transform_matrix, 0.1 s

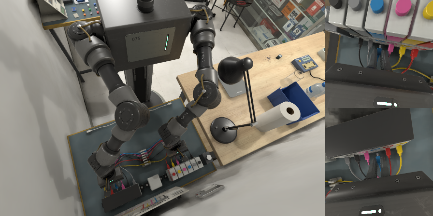R 636 -328 51, 42 2 -91, 7 -100 1, 11. L 611 48 52, 41 28 -87, 7 -96 -27, 11. Base. Camera 645 -186 1020, -33 22 -92, 32 94 11
right matrix: 0.905 0.070 0.420 0.636 0.066 -0.998 0.024 -0.328 0.420 0.006 -0.907 0.051; gripper: 0.011
left matrix: 0.911 0.071 0.406 0.611 -0.049 -0.959 0.278 0.048 0.410 -0.273 -0.870 0.052; gripper: 0.011
base: 0.000 0.000 0.000

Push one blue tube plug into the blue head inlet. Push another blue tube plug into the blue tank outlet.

right matrix: 0.905 0.067 0.420 0.641 0.064 -0.998 0.023 -0.328 0.420 0.006 -0.907 0.049; gripper: 0.000
left matrix: 0.911 0.072 0.407 0.616 -0.048 -0.959 0.278 0.049 0.411 -0.273 -0.870 0.051; gripper: 0.000
base: 0.000 0.000 0.001
